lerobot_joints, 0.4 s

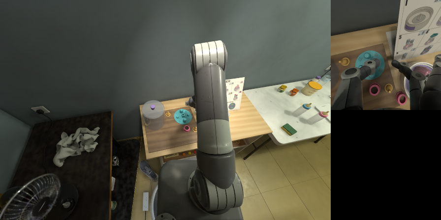R joints -7 50 -14 113 -23 -15 126, 665 -68 180, 48 -8 -87, -8 -100 5, 30, tips 0 -28 176, 30 124 157, 0 26 178, -30 123 159. Torso joints 957. Camera 12 157 1035, 57 1 -82, 1 -100 0
{"j1.pos": -7.0, "j2.pos": 50.4, "j3.pos": -14.3, "j4.pos": 113.4, "j5.pos": -23.3, "j6.pos": -15.5, "j7.pos": 126.5, "grip.pos": 20, "thumb_x.pos": 0.0, "thumb_y.pos": -27.6, "thumb_z.pos": 175.8, "index_x.pos": 30.3, "index_y.pos": 124.5, "index_z.pos": 157.1, "middle_x.pos": 0.0, "middle_y.pos": 25.8, "middle_z.pos": 178.2, "ring_x.pos": -30.3, "ring_y.pos": 122.9, "ring_z.pos": 158.7, "t1.pos": 956.8}

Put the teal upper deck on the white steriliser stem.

{"j1.pos": -13.9, "j2.pos": 61.0, "j3.pos": -16.4, "j4.pos": 111.4, "j5.pos": -17.6, "j6.pos": -27.1, "j7.pos": 126.0, "grip.pos": 20, "thumb_x.pos": 0.0, "thumb_y.pos": -27.9, "thumb_z.pos": 176.0, "index_x.pos": 30.3, "index_y.pos": 124.6, "index_z.pos": 157.0, "middle_x.pos": 0.0, "middle_y.pos": 26.3, "middle_z.pos": 178.3, "ring_x.pos": -30.3, "ring_y.pos": 125.1, "ring_z.pos": 156.5, "t1.pos": 956.1}
